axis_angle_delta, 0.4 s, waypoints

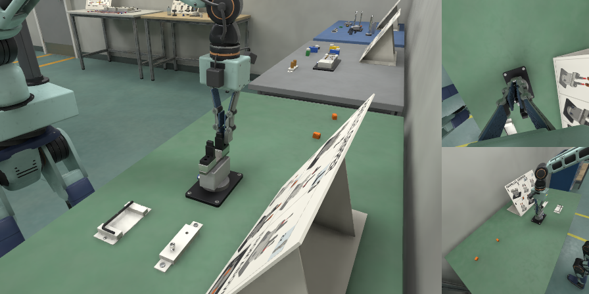R 594 248 122, 0 0 -100, 99 12 0, 8. Base. Camera 995 -299 455, -53 70 -48, 80 60 0

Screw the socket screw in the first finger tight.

position: 0.2 0.0 0.1; rotation: 0.00 0.00 -1.00 27.5; gripper: 0.0
